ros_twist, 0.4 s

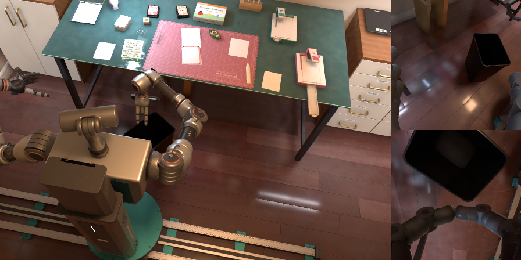R 545 -8 601, 0 0 -100, -99 -10 0, 0, tips 0 -10 129, 23 92 138, 0 7 131, -23 85 141. L 466 496 780, 54 -65 -53, -72 -69 11, 126, tips 0 76 145, 23 -74 147, 0 -74 147, -23 -74 147. Base. Camera -468 -395 2140, 52 5 -85, 17 -98 5

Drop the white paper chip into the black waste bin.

right_twist: {linear: {x: 0.000, y: 0.000, z: -0.090}, angular: {x: 0.00, y: 0.00, z: 0.00}}
right_gripper: {position: 0.000}
right_thumb: {thumb_x: 0.000, thumb_y: 0.000, thumb_z: 0.000}
right_index: {index_x: 0.000, index_y: 0.000, index_z: 0.000}
right_middle: {middle_x: 0.000, middle_y: 0.000, middle_z: 0.000}
right_ring: {ring_x: 0.000, ring_y: 0.000, ring_z: 0.000}
left_twist: {linear: {x: 0.000, y: 0.000, z: -0.090}, angular: {x: 0.00, y: 0.00, z: 0.00}}
left_gripper: {position: 0.126}
left_thumb: {thumb_x: 0.000, thumb_y: 0.000, thumb_z: 0.000}
left_index: {index_x: 0.000, index_y: 0.000, index_z: 0.000}
left_middle: {middle_x: 0.000, middle_y: 0.000, middle_z: 0.000}
left_ring: {ring_x: 0.000, ring_y: 0.000, ring_z: 0.000}
cmd_vel: {linear: {x: 0.000, y: 0.000}, angular: {z: 0.000}}
